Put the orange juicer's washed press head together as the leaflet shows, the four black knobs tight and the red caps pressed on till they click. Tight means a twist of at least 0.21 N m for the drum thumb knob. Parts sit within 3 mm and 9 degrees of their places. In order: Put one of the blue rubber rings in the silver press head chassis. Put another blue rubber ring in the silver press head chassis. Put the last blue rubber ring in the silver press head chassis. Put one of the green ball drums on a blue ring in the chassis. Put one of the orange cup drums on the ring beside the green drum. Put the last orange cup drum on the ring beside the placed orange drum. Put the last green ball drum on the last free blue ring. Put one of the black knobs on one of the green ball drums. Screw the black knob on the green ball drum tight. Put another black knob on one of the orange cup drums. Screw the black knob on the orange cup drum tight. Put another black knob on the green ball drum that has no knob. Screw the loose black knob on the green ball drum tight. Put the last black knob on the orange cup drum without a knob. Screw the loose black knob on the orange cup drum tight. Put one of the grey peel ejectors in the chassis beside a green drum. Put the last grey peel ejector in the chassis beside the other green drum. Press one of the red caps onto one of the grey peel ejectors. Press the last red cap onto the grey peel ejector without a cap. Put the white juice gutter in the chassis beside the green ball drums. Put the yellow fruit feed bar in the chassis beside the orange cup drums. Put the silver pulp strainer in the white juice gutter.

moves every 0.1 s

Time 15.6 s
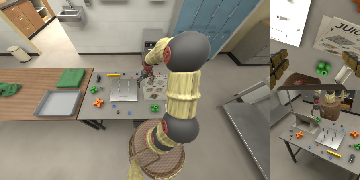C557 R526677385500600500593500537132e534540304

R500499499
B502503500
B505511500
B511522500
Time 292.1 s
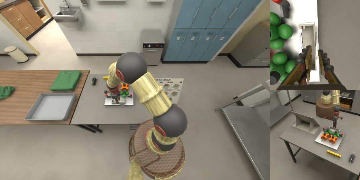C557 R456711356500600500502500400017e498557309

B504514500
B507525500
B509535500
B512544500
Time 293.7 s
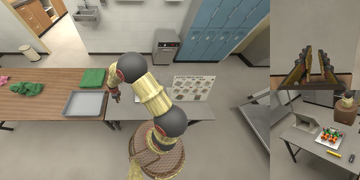C557 R457711356500600500502500400017e500557309

B507529501
B505518500
hold
hold
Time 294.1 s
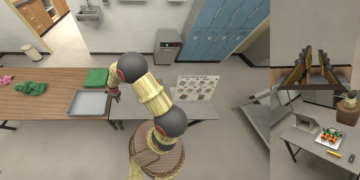C557 R457710356500600500502500400017e500557310

hold
hold
hold
R503499506500500500525
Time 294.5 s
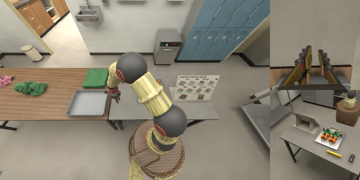C557 R456711356500600500502500400017e498557309

R510498516
R517498529
R522498538
R525498545
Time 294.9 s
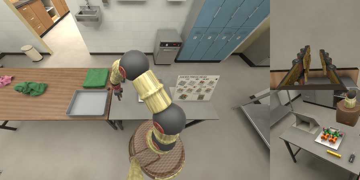C557 R460711364500600500502500400025e501559315

R526499548
R527499550
R527498551
R528498551
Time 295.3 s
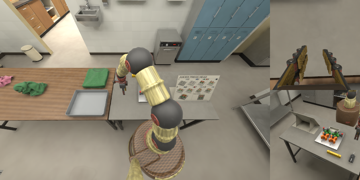C557 R472711386500600499502499400042e506563325

R528498550
R527498550
R527498551
R527499551
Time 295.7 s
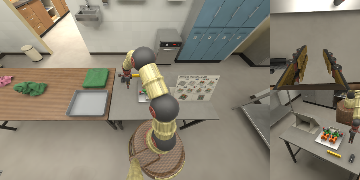C557 R482711407500600499502499400042e511569336

R528499551501499500500
R527498550
R527498550
R527498550
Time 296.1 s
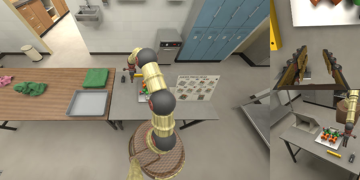C557 R492711425500600499503499400042e516577346

R527499550
R527499550
R526500549
R524503545
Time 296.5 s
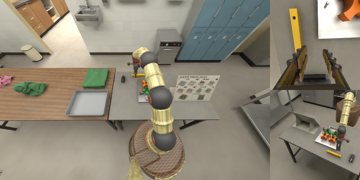C557 R504711448500600499503499400042e521590357

R521508539
R514511526
R507511513
R502506503
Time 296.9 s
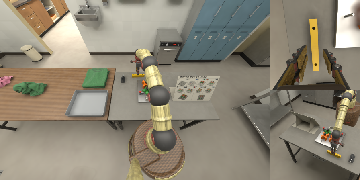C557 R510715459500600498503499400042e524602364

hold
hold
hold
hold
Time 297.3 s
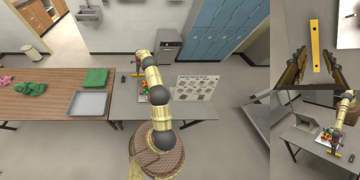C557 R511716460500600500503500400042e524602364

hold
hold
R498498498
R497497497
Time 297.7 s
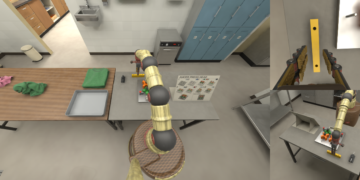C557 R510716460500600500503500400042e524602364

hold
hold
hold
R503506498
R506513498500499500500
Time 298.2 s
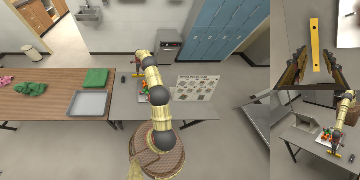C557 R510717459500600500503500400042e524602364

R506520497
R502520499501500500470
R500518499501500500500
R500513499
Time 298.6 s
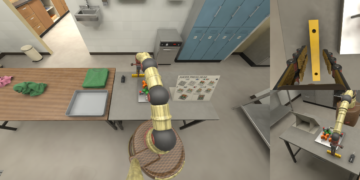C557 R511725459500600500503500400042e524607366

R500506498
hold
hold
R500498499
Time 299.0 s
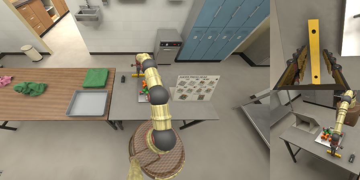C557 R512727459500600500504500400042e524608366

hold
hold
hold
hold
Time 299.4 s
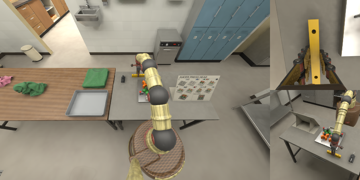C557 R512728459500600500504500400022e524609366

hold
R500490498
R500480498
R502465498
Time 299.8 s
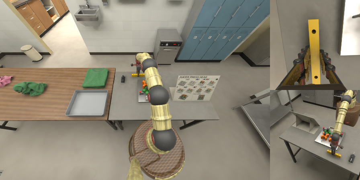C557 R512725459500600500504500400022e524606365

R506457494
R516454489
R527459482
R538472476499501500500
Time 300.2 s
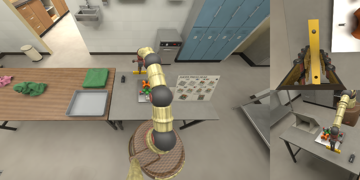C557 R518708455500600501504501400021e528592360

R544484472
R548495469
R547499470
R544502472
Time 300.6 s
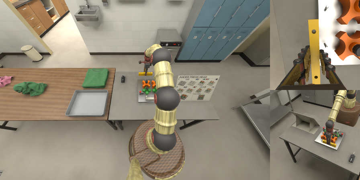C557 R536705444499600500503500400021e537581353

R537504475500501499500
R526507482
R514508489
R505505495
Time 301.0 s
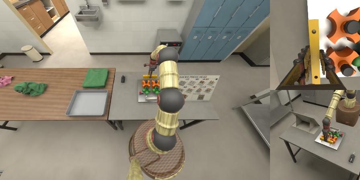C557 R547708437500600500502500400021e542578351

hold
hold
hold
hold
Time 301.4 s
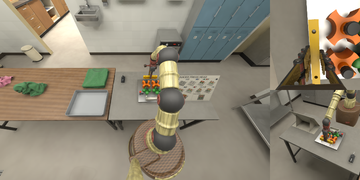C557 R548709437500600500502500400021e543578350

R502499498
R504501498500500501500
R503504498
R501505498
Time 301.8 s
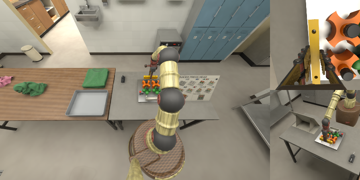C557 R549710437499600500502500400021e544579351

R499505498
R499505499
R499510499
R500515499
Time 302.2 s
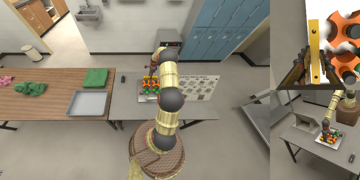C557 R549714437499600500502500400021e544581352

R500517498
R500515498
R499511498
R499506499
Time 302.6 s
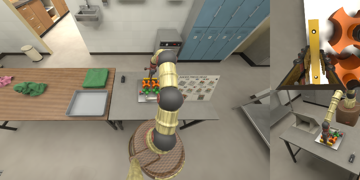C557 R549720436499600500502500400021e544585354

R499502499
hold
hold
R500499499500500500515
R500499499500500500510
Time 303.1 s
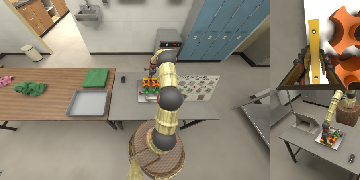C557 R549722437500600500502500400021e544586355

hold
hold
hold
hold
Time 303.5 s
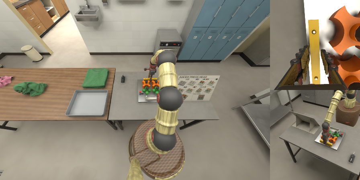C557 R549722437500600500502500400032e544586355

hold
hold
R499490498
R500480498
R500466499500497500500
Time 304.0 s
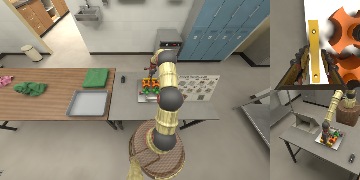C557 R549719436500600500502500400032e544584353

R499457499500492500500
R494449500500486500500
R488447500500481500500
R475452502500479500500
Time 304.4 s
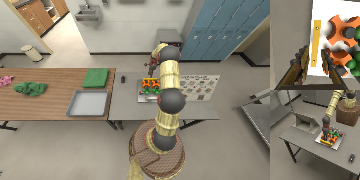C557 R547703437500600500516500401032e542574347

R463463502499479500500
R451479503499479500500
R446490505500479500500
R444497505500479500500
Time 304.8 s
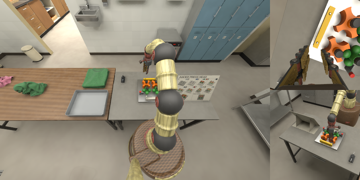C557 R529690439500600500547500412032e534571346

R444498504500479500500
R443498504500479501500
R443497505500479501500
R444498504500478501500
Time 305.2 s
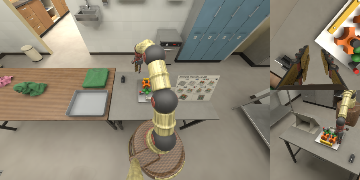C557 R509690441500600500568500427032e523574348

R444498504501478500500
R444498504501479501500
R444499504500479501500
R445501505500479501500
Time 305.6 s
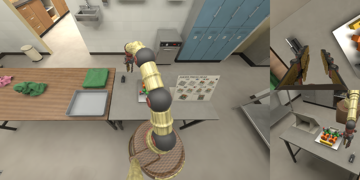C557 R487690443500600500587500451032e512580350

R447505505500479500500
R453516504501480501500
R462527503501481501500
R476536501500482501500
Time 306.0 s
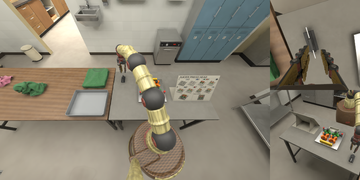C557 R466695446500600500598499478032e502590354

R488537500500483501500
R497531499501487501500
R501520499501492501500
R502508499
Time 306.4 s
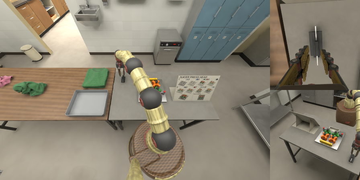C557 R461710446500600500600500500032e499598356

hold
hold
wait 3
R503498499
hold
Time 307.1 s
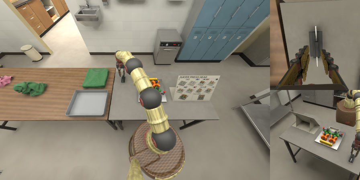C557 R461711446500600500600500501032e499599356

R503498499
hold
hold
hold
R502504499
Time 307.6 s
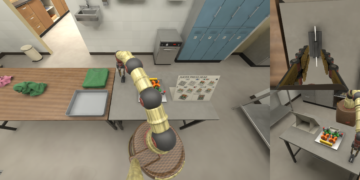C557 R461711446500600500600500501032e499599356

R504511499
R504517499
R503517500501500500468
R501514500
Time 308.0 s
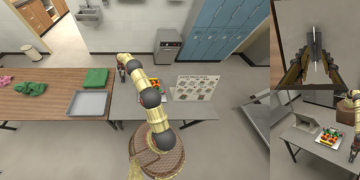C557 R462717446500600500600500501032e499602357

R501510499
R501504499
hold
hold
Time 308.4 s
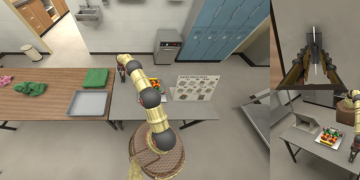C557 R462720446500600500600500501021e499604358

hold
hold
hold
hold
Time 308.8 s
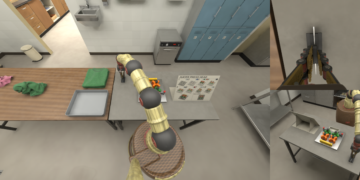C557 R462720446500600500600500501012e499604358

R501491499
R501482499
R501472499500502500500
R502467498499505500500
